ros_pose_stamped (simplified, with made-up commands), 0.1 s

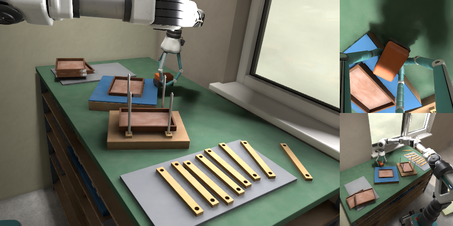R 431 -660 859, 5 10 -99, -94 -33 -8, 37, tips 0 -40 198, 5 16 194, -5 17 194. Base. Camera -722 -491 1290, 88 -16 -44, -14 -99 8
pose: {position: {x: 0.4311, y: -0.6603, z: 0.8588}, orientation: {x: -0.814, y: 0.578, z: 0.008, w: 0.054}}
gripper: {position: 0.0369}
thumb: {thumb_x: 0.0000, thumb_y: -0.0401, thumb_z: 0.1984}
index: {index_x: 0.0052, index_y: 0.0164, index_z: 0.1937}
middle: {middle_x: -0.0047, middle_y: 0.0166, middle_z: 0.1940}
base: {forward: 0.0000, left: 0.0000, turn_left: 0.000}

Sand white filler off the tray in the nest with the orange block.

pose: {position: {x: 0.4479, y: -0.6408, z: 0.8741}, orientation: {x: -0.839, y: 0.542, z: 0.010, w: 0.049}}
gripper: {position: 0.0215}
thumb: {thumb_x: 0.0000, thumb_y: -0.0044, thumb_z: 0.1896}
index: {index_x: -0.0070, index_y: -0.0033, index_z: 0.1859}
middle: {middle_x: 0.0069, middle_y: -0.0043, middle_z: 0.1861}
base: {forward: 0.0001, left: 0.0001, turn_left: 0.000}
